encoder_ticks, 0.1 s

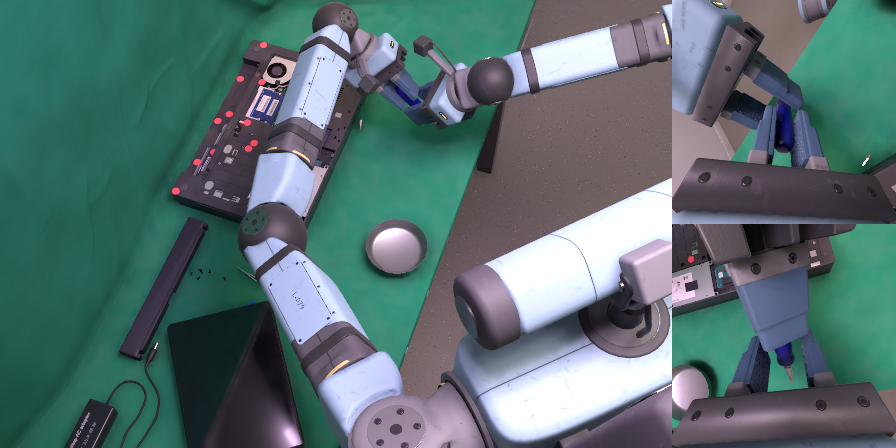R joints 88 31 -104 102 -126 43 -131, 648 -47 880, 51 43 -75, 64 -77 0, 36. L joints 72 4 -67 49 110 -99 -159, 671 -27 897, -57 -48 -67, 18 72 -67, 19. Torso joints 212. Camera -217 434 2236, 46 -16 -87, -41 -91 -4
3046,2398,868,3207,612,2538,556,36,2862,2098,1283,2603,3301,917,243,19,212

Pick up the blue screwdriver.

3052,2408,870,3222,614,2544,558,36,2862,2099,1283,2604,3302,917,243,0,212
